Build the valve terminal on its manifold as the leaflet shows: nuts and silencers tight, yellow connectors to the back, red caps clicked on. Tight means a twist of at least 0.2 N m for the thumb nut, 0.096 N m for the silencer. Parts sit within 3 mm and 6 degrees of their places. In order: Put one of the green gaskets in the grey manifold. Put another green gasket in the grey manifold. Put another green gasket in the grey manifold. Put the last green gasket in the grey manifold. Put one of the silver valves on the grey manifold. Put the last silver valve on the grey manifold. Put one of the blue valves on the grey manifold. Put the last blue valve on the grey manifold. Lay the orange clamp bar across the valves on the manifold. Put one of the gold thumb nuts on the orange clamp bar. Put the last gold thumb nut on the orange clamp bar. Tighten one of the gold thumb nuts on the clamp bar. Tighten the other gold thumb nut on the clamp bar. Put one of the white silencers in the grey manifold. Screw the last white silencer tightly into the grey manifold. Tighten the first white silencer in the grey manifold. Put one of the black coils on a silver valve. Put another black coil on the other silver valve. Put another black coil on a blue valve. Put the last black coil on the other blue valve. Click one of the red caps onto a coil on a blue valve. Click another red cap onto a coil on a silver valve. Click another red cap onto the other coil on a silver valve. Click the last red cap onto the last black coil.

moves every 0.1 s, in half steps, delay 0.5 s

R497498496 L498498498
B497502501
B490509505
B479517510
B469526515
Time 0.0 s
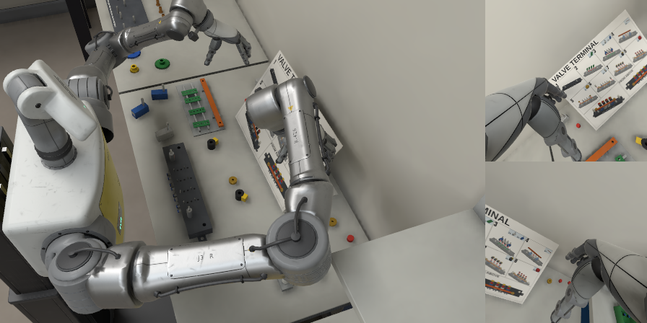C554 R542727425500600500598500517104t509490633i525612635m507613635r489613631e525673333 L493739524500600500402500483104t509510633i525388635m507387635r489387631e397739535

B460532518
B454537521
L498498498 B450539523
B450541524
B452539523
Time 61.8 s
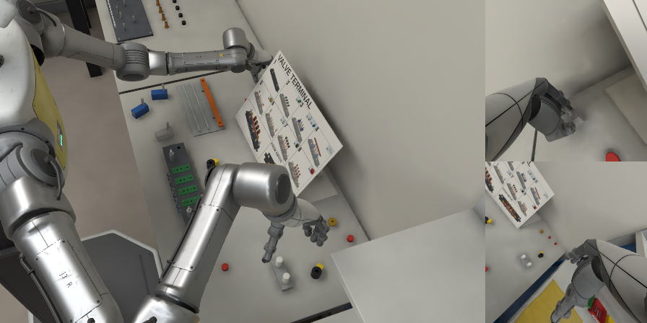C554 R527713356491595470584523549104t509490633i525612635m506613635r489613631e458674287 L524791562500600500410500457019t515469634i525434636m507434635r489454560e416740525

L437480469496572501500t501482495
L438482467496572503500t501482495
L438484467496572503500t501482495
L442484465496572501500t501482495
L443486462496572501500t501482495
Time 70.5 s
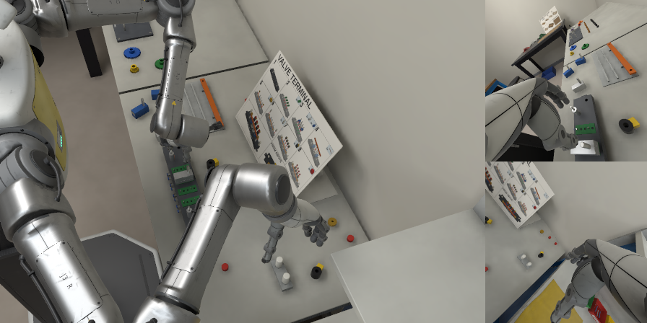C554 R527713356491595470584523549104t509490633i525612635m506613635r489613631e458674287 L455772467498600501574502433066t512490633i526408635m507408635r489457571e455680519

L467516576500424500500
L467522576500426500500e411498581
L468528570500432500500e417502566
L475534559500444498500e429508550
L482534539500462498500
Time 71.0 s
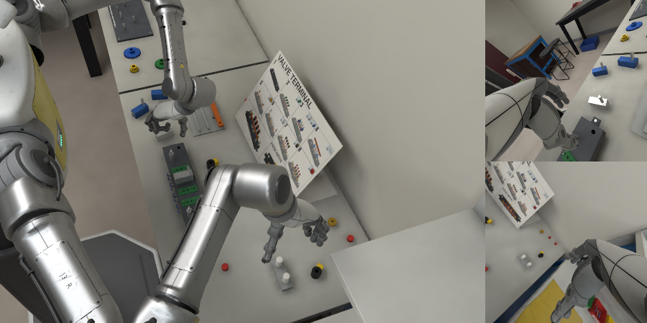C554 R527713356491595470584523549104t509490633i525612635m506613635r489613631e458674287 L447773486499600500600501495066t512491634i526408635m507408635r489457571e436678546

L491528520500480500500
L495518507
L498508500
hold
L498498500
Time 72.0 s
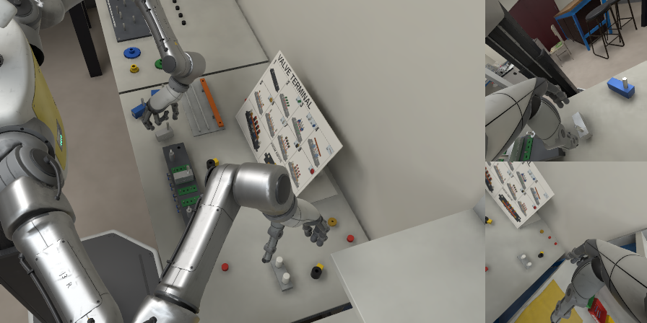C554 R527713356491595470584523549104t509490633i525612635m506613635r489613631e458674287 L440784503499600500586501550066t512491634i526408635m507408635r489457571e415681562

L496548501
L496548501
L498538500
L498528500e511516490
L498518500
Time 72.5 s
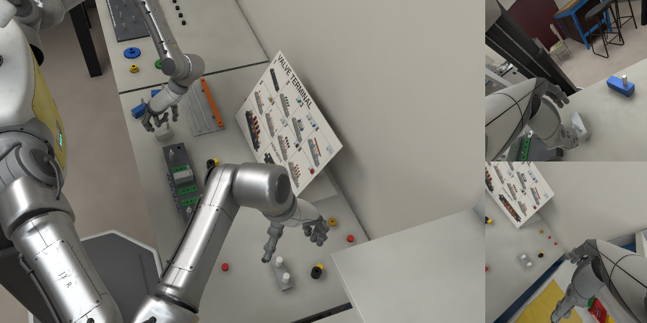C554 R527713356491595470584523549104t509490633i525612635m506613635r489613631e458674287 L439787503500600500586500550066t512491634i526408635m507408635r489457571e415683561

L498508500
hold
hold
Lt500498500i500503500m500502500
Lt501494500i500506500m500505500
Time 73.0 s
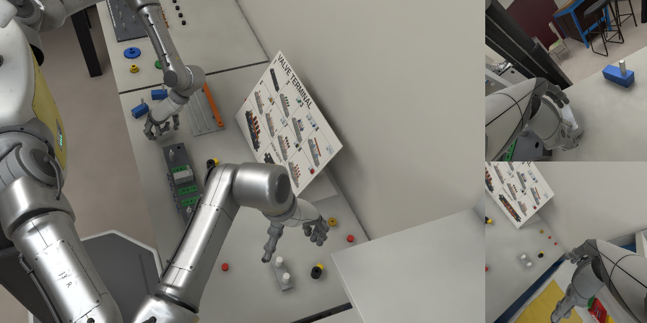C554 R526713356491595470584523549104t509490633i525612635m506613635r489613631e458674287 L439798503500600500586500550066t512491634i526408635m507408635r489457571e417690559

hold
Lt501495500i500505500m500505500
Lt500501500i500505500m500505500
Lt500501500i500500501m500505500
Lt500493500i500501500m500501500
Lt501485498i499505499m500502499r500500497
Lt502480498i499508499m500505499
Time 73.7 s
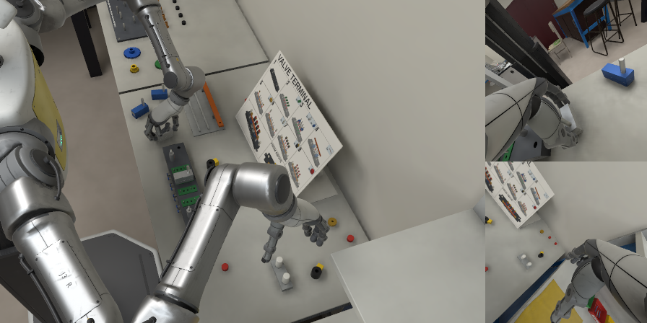C554 R527713356491595470584523549104t509490633i525612635m506613635r489613631e458674287 L439798503500600500587500550057t513486634i526413635m507412635r489457571e417690559

L498494500t501483498m500508498r500500497
L498490500t501482498i499511499m500510498r500500497
L498488500t501483498r500500497
L496488501t501482497r500499497
Lt501482497i499509499r500499497
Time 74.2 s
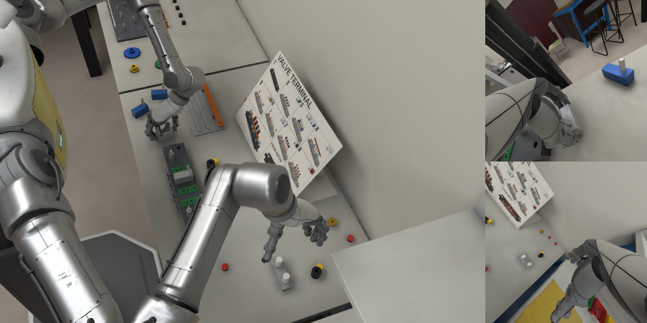C554 R527713356491595470584523549104t509490633i525612635m506613635r489613631e458674287 L439798503500600500587500550054t513485634i526415635m507414635r489457570e417690559

L498496502t501481497r500499497
Lt501482497r500499497
Lt501482497
L498494500t501482497r500499499
L498482498t501482497r500499499
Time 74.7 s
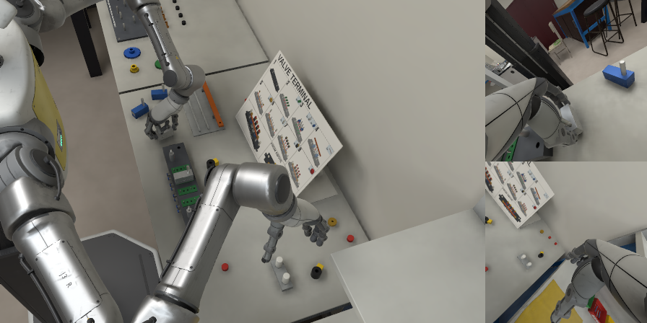C554 R527713356491595470584523549104t509490633i525612635m506613635r489613631e458674287 L439796503500600500587500550053t513484634i525415635m507415635r489456565e417689559

L499466494t501482497
L506448475500502500500t501482497
L517436453500504500500t501482497i500509499
L525432429500506500500t501482497e550472470
L529434416500508502500t501482498
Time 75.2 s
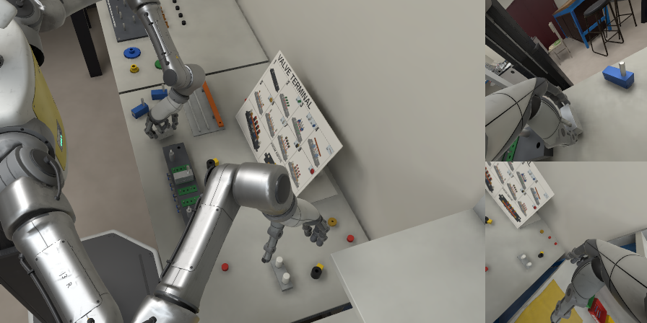C554 R527713356491595470584523549104t509490633i525612635m506613635r489613631e458674287 L439795503500600500587500550053t513484634i525415635m507415635r489454561e417688560

L532442410500510502500t501482498
L534448406500510500500t501482497
L534454404500510500500t501481497e571490434
L535462401498510500500t501481497e569496426
L535474399498510500500t501482497e568506416
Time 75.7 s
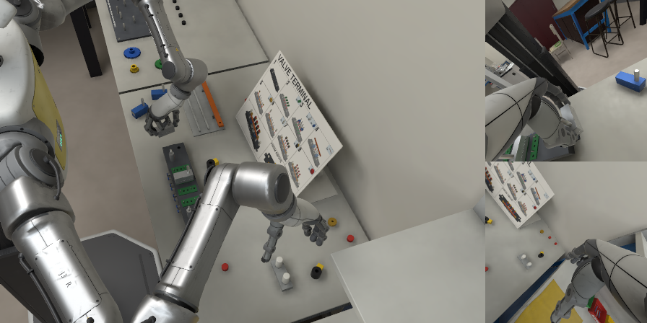C554 R526713356491595470584523549104t509490633i525612635m506613635r489613631e458674287 L443783494501600500588499548053t513484634i526415635m507415635r489454560e421682558

L537484397498510500500t501482497e563510413
L535506401500510500500t501482497
L532528410500508500500t501482497
L524554432498506498500t501482497
L514570457t501482497e515554443
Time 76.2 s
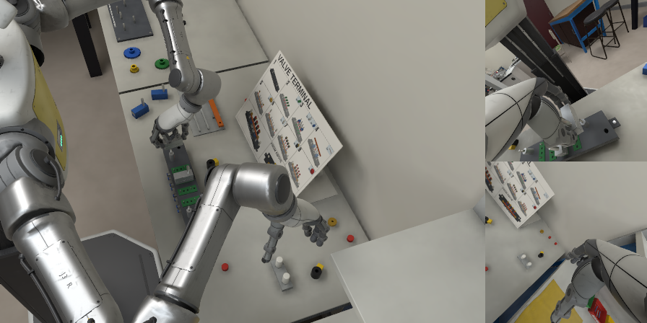C554 R527713356491595470584523549104t509490633i525612635m506613635r489613631e458674287 L452770470500600500592500540053t513484634i526415635m507415635r489454560e439679542

L503566483t501482497
L500550498500500498500t501482498
L498528502t501482498
L498514502t501482498m499509498
L496506501t501481497
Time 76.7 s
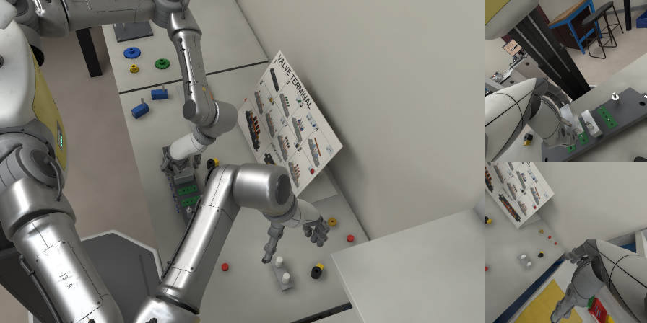C554 R527713355491595470584523549104t509490633i525612635m506613635r489613631e458674287 L462776444498600500595501532053t513484634i526415635m507415635r489454560e454690517

L496504501t501481497
Lt501481497
Lt501482497
Lt501482497
Lt501482497
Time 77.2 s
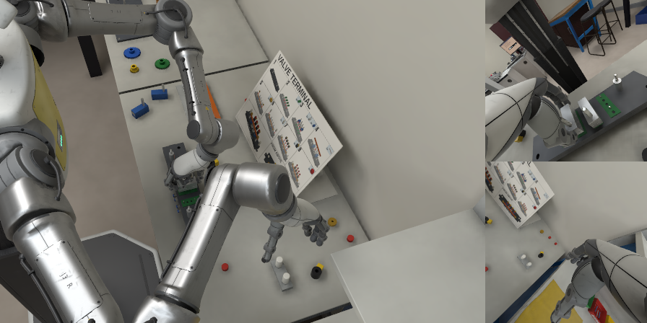C554 R527713356491595470584523549104t509490633i525612635m506613635r489613631e458674287 L463786443499600500595501532053t513484634i526415635m507415635r489454560e453695515

Lt501482497
L496500503t501482497
L496502503502500498500t501482497
L496502503t501482497
L498502500t501482498
L498506500t501482498
L498508500t501482497
L498508502t502481497i499509499
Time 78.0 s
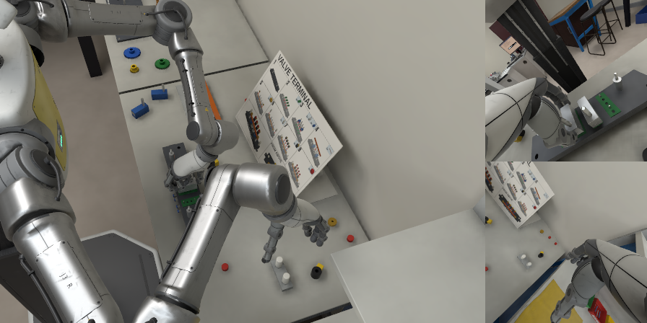C554 R527713356491595470584523549104t509490633i525612635m506613635r489613631e458674287 L463787443499600500595501532053t513484634i526415635m507415635r489454560e453695515

L496506503t502481497
Lt501482497
Lt501482497
Lt501482497
Lt501482497
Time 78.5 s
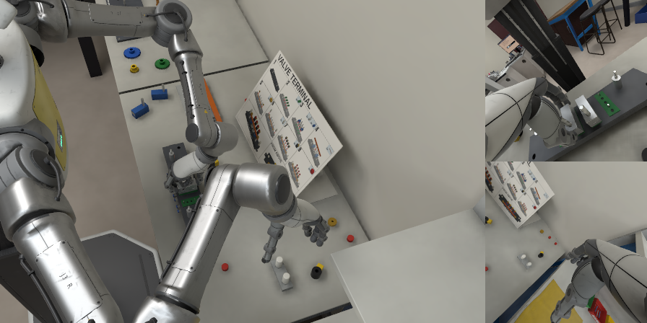C554 R527713356491595470584523549104t509490633i525612635m506613635r489613631e458674287 L463789443500600501595500532053t513484634i526415635m507415635r489454560e453697514

L498498500t501486498i499507499m500506498
Lt500495500i500502500m500502500
L498496500t500501500i500499500m500499500
hold
Li500499500m500499500
Lt500501500i500499500m500499500
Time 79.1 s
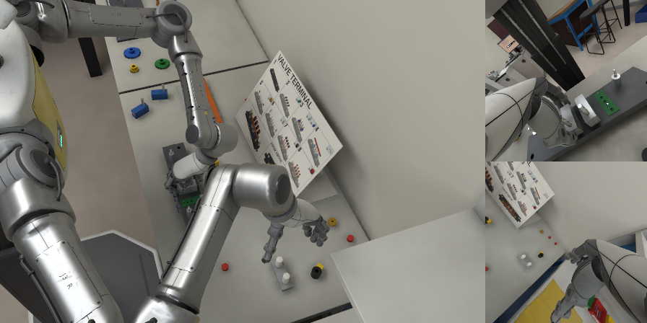C554 R527713356491595470584523549104t509490633i525612635m506613635r489613631e458674287 L463790443500600501595500532053t513484634i526415636m507415635r489454560e453697514

L496496503t500503500i500497500m500497500
L496490503t499506500i500494500m500494500r500501503
L496480503t499504500m500495500r500502506
L493462509500498500500t500501500r500503507e502472514
L487446522500496500500r500501506e498462529
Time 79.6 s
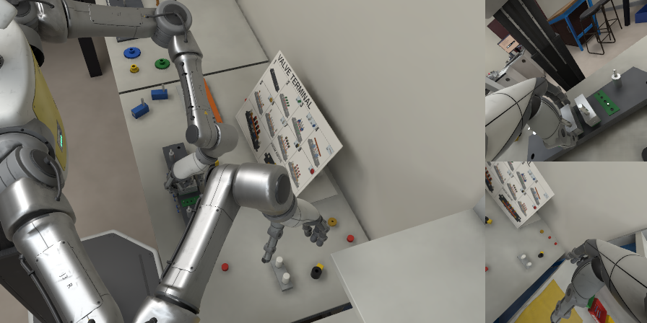C554 R527713356491595470584523549104t509490633i525612635m506613635r489613631e458674287 L463789443500600501595500532057t512487634i526413636m507413635r489454560e453697514

L475440546500494500500r500500505e486454555
L462442569500490500500e470454580
L451454587498488502500e456458592
L448466595498488502500
L446478597500488502500
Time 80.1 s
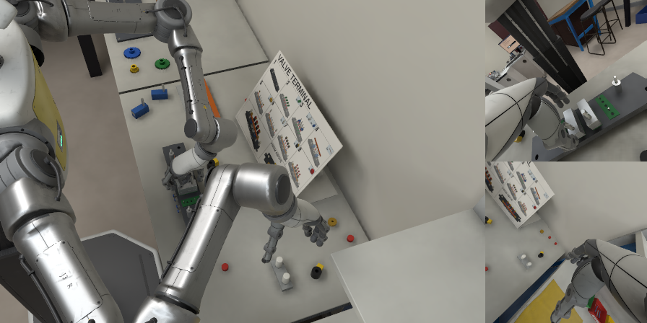C554 R527713356491595470584523549104t509490633i525612635m506613635r489613631e458674287 L462782445500600501594499533067t512491634i526408636m507408635r489457568e453692518

L447486599500486502500
L445492600500486502500e426472580
L445496600500486500500
L447500599502488500500
L447504599500488502500
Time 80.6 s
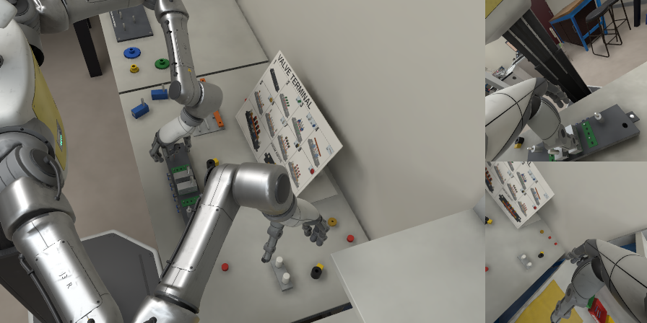C554 R526713356491595470584523549104t509490633i525612635m506613635r489613631e458674287 L452772464501600500591499541067t512491634i526408636m507407635r489456571e444682537

L447508599500486502500e410480557
L446510597500486500500e412478546
L446514597502488500500e411480542
L446516597502488500500e416484535
L446522595500486502500e423486526
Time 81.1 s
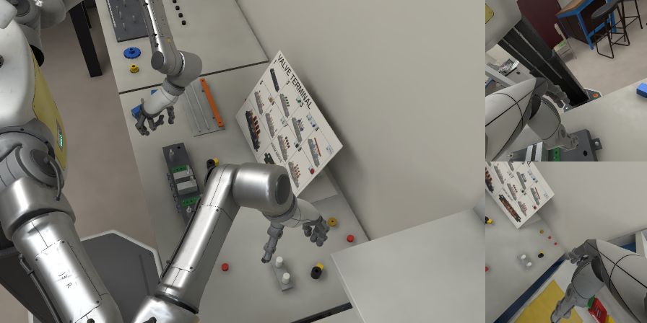C554 R526713356491595470584523549104t509490633i525612635m506613635r489613631e458674287 L436771492500600500585500553067t512491634i526408636m507407635r489456571e417674561

L450526593500488502500
L458532579502490500500
L465534564502492500500
L478530538502494500500
L488524516
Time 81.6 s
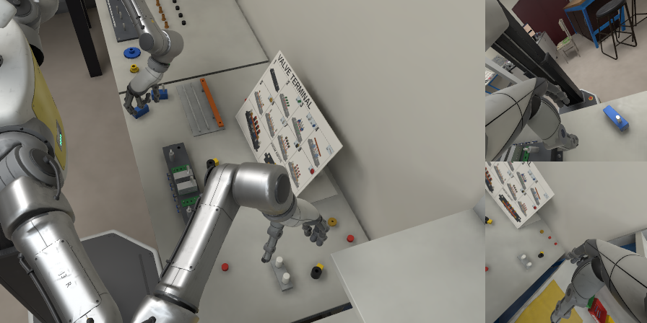C554 R526713356491595470584523549104t509490633i525612635m506613635r489613631e458674287 L424774514501600500579500562067t512491634i526408636m507407635r489456571e397670570

L496512503
L500504500
hold
L498498498
L498500498
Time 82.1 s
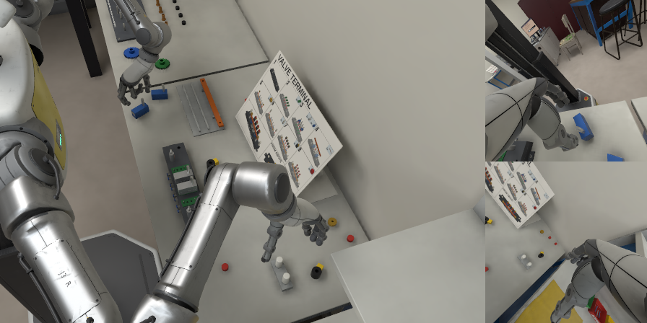C554 R526713356491595470584523549104t509490633i525612635m506613635r489613631e458674287 L415782530500600500573500568067t512491634i526408636m507407635r489456571e383670574

L500510498
L500522498
L500538498
L498548500
L498546500e525532492
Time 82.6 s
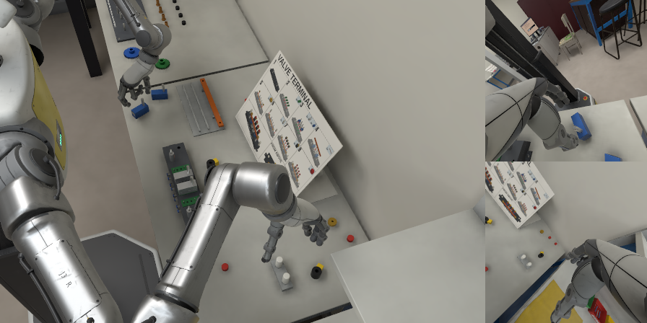C554 R526713356491595470584523549104t509490633i525612635m506613635r489613631e458674287 L415784531500600500574500568067t512491634i526408636m507407635r489456571e384671574

L498538500
L498526500
L498518498
hold
L498502500
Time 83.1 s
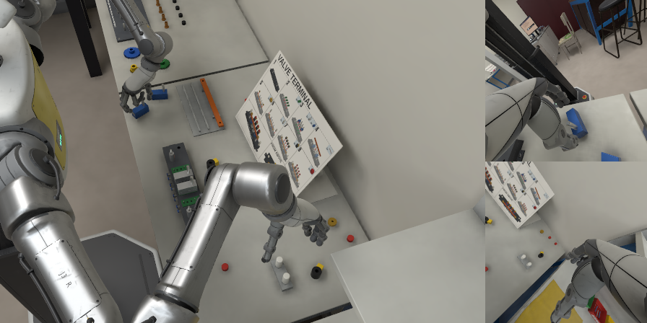C554 R527713356491595470584523549104t509490633i525612635m506613635r489613631e458674287 L415794530500600500574500568067t512491634i526408636m507407635r489456571e388677573

hold
hold
Lt501496500i500503500m500503500
Lt501495500i500504500m500505500
Lt501495500i500505500m500505500
